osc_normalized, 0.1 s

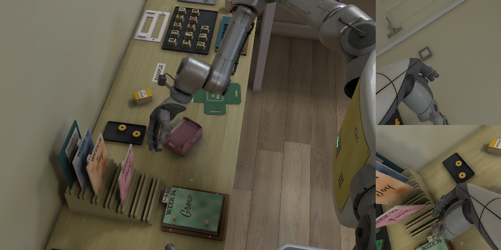R 575 -128 133, -1 84 -54, 60 -43 -68, 12, tips 16 36 134, 26 64 135, 7 65 135, -11 43 72. L 486 331 371, 79 -60 12, -61 -79 -2, 104, tips 9 10 133, 25 -112 135, 6 -113 135, -11 -113 131. Base. Camera 360 665 1176, 10 -64 -76, -98 -17 1

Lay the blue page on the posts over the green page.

[0.083, -0.001, 0.035, 0.025, -0.105, 0.023, 0.77, 0.000, 0.000, 0.000, 0.000, 0.000, 0.000, 0.000, 0.000, 0.000, 0.000, 0.000, 0.000, 0.000, 0.000, 0.000, 0.000, 0.000, 0.000, -1.00, 0.000, 0.000, 0.000, 0.000, 0.000, 0.000, 0.000, 0.000, 0.000, 0.000, 0.000, 0.000, 0.000, 0.000, 0.000]
